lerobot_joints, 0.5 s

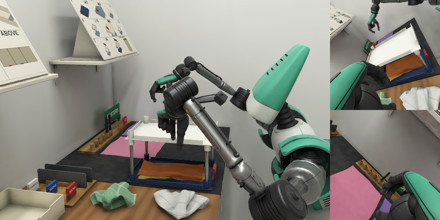R joints 131 63 -72 89 83 -77 17, 658 -313 216, 21 2 -98, 96 17 21, 31, tips 15 24 124, 24 70 125, 6 69 125, -10 41 66, -21 39 60. L joints 117 68 -46 88 128 -100 -34, 496 297 240, 6 -21 -98, -27 94 -21, 41, tips 15 -19 125, 24 -74 126, 7 -75 125, -10 -40 66, -22 -39 59. Torso joints 59. Base. Camera 384 1172 556, 16 -96 -25, -99 -16 0
{"right_j1.pos": 131.2, "right_j2.pos": 62.7, "right_j3.pos": -71.6, "right_j4.pos": 89.5, "right_j5.pos": 82.7, "right_j6.pos": -77.0, "right_j7.pos": 17.5, "right_grip.pos": 32, "right_thumb_x.pos": 14.7, "right_thumb_y.pos": 24.0, "right_thumb_z.pos": 124.2, "right_index_x.pos": 24.1, "right_index_y.pos": 70.1, "right_index_z.pos": 125.2, "right_middle_x.pos": 6.2, "right_middle_y.pos": 69.3, "right_middle_z.pos": 125.0, "right_ring_x.pos": -9.8, "right_ring_y.pos": 40.7, "right_ring_z.pos": 65.5, "right_little_x.pos": -21.5, "right_little_y.pos": 38.9, "right_little_z.pos": 59.5, "left_j1.pos": 117.0, "left_j2.pos": 68.2, "left_j3.pos": -45.8, "left_j4.pos": 88.0, "left_j5.pos": 127.9, "left_j6.pos": -100.0, "left_j7.pos": -33.9, "left_grip.pos": 43, "left_thumb_x.pos": 15.2, "left_thumb_y.pos": -18.7, "left_thumb_z.pos": 124.7, "left_index_x.pos": 24.0, "left_index_y.pos": -74.5, "left_index_z.pos": 125.9, "left_middle_x.pos": 6.6, "left_middle_y.pos": -74.7, "left_middle_z.pos": 125.5, "left_ring_x.pos": -9.8, "left_ring_y.pos": -40.0, "left_ring_z.pos": 65.8, "left_little_x.pos": -21.5, "left_little_y.pos": -39.3, "left_little_z.pos": 59.3, "t1.pos": 59.5, "forward.pos": 0.0, "left.pos": 0.0, "turn_left.pos": 0.0}

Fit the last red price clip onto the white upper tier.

{"right_j1.pos": 131.4, "right_j2.pos": 62.6, "right_j3.pos": -71.6, "right_j4.pos": 89.7, "right_j5.pos": 82.6, "right_j6.pos": -77.3, "right_j7.pos": 17.8, "right_grip.pos": 32, "right_thumb_x.pos": 14.8, "right_thumb_y.pos": 23.8, "right_thumb_z.pos": 124.2, "right_index_x.pos": 24.1, "right_index_y.pos": 70.1, "right_index_z.pos": 125.2, "right_middle_x.pos": 6.2, "right_middle_y.pos": 69.4, "right_middle_z.pos": 125.0, "right_ring_x.pos": -9.9, "right_ring_y.pos": 40.7, "right_ring_z.pos": 65.4, "right_little_x.pos": -20.7, "right_little_y.pos": 38.8, "right_little_z.pos": 58.8, "left_j1.pos": 116.9, "left_j2.pos": 68.5, "left_j3.pos": -45.7, "left_j4.pos": 88.0, "left_j5.pos": 128.1, "left_j6.pos": -100.1, "left_j7.pos": -34.0, "left_grip.pos": 43, "left_thumb_x.pos": 14.5, "left_thumb_y.pos": -19.2, "left_thumb_z.pos": 124.7, "left_index_x.pos": 24.0, "left_index_y.pos": -74.0, "left_index_z.pos": 125.9, "left_middle_x.pos": 6.6, "left_middle_y.pos": -74.3, "left_middle_z.pos": 125.4, "left_ring_x.pos": -9.8, "left_ring_y.pos": -40.0, "left_ring_z.pos": 65.4, "left_little_x.pos": -20.8, "left_little_y.pos": -39.3, "left_little_z.pos": 58.5, "t1.pos": 59.4, "forward.pos": 44.6, "left.pos": -106.0, "turn_left.pos": 10.8}
